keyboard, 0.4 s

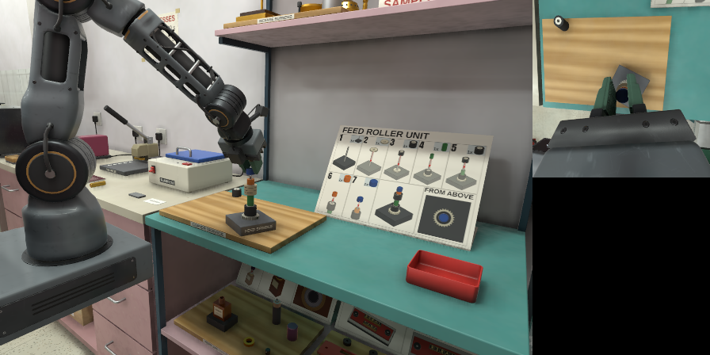R -33 167 833, 28 77 57, 90 -1 -43, 20. Base. Camera 1208, 0 23 97, 100 -2 0

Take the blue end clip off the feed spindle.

> a8 r12 s16 x20
